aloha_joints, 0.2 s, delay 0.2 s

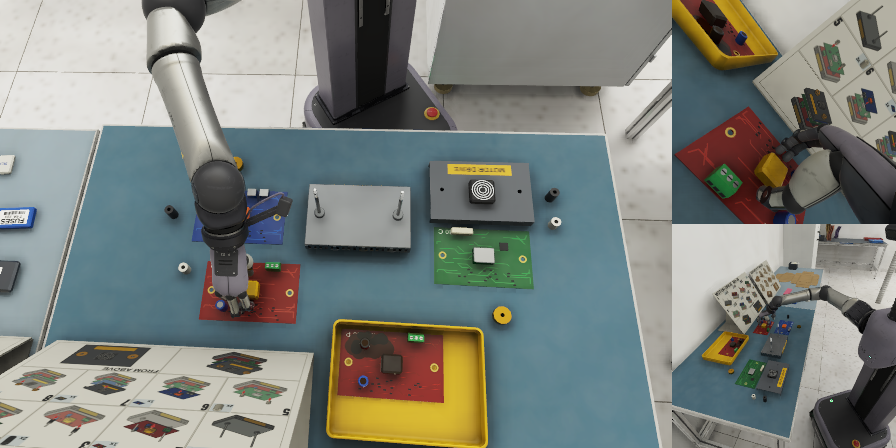R joints 136 92 36 85 -110 -49 33, 465 -541 24, 0 0 -100, 86 -52 0, 41, tips 12 12 104, 20 66 106, 6 66 105, -9 34 55. Torso joints 622. Base. Camera 711 -471 775, -34 13 -93, 47 88 -5
[2.379, 1.608, 0.621, 1.481, -1.926, -0.857, 0.577, 0.51, 0.012, 0.012, 0.104, 0.020, 0.066, 0.106, 0.006, 0.066, 0.105, -0.009, 0.034, 0.055, 0.622, 0.000, 0.000, 0.000]

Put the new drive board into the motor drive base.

[2.368, 1.603, 0.607, 1.477, -1.926, -0.832, 0.587, 0.51, 0.012, 0.012, 0.104, 0.020, 0.066, 0.106, 0.006, 0.066, 0.105, -0.009, 0.034, 0.056, 0.622, 0.000, 0.000, 0.000]
